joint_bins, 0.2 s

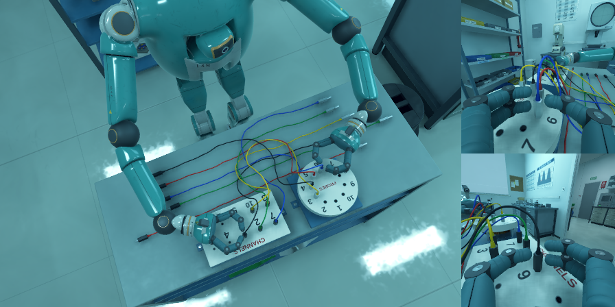R joints 60 35 -29 46 139 -50 -11, 703 -130 88, 50 86 -8, 87 -49 9, 17, tips 0 -17 129, 12 17 131, -12 17 131. L joints 46 49 -27 76 138 -45 0, 614 161 114, 43 -90 -9, -90 -43 -6, 17, tips 0 18 129, 12 -17 130, -12 -17 130. Torso joints 456. Base. Camera 863 -158 1121, -37 8 -93, 37 93 -7

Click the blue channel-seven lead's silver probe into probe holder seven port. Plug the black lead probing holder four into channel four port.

119 145 127 157 126 135 145 34 128 128 128 128 128 128 128 128 128 125 145 127 142 136 131 134 34 128 128 128 128 128 128 128 128 128 128 128 128 128
